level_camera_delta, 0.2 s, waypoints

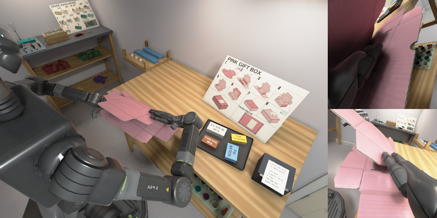R -33 703 535, -50 86 -6, -55 -27 79, 33, tips 56 104 74, 26 147 92, 4 158 96, -19 146 97, -40 123 85. L -229 755 646, 33 94 1, -94 33 1, 29, tips 56 -104 74, 27 -143 97, 4 -154 102, -17 -144 99, -40 -123 85. Base. Camera 1530, 0 72 70, 100 0 0

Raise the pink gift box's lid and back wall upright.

R496516496499496490485t500500500i500493508m500494508r501498503l500499501 L498516496499501510485t500500500i498505505m505515514r500509509l500500500 B500500500
